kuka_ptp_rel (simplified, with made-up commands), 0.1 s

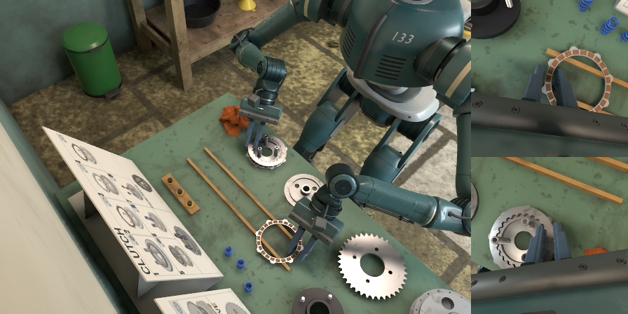R joints 30 35 -44 132 -149 88 25, 425 -100 34, 54 27 -80, 56 -82 10, 13. L joints 48 40 -55 108 -151 86 62, 550 205 21, 59 9 -80, 18 -98 1, 19. Torso joints 312. Base. Camera 886 377 889, -38 -45 -81, -77 64 0

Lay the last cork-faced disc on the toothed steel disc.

R: PTP_REL {A1 0.10, A2 -0.09, A3 -0.01, A4 -0.15, A5 0.03, A6 0.00, A7 -0.05}
R: GRIP(0.2)
L: PTP_REL {A1 -0.09, A2 0.02, A3 -0.04, A4 -0.04, A5 -0.07, A6 -0.12, A7 0.02}
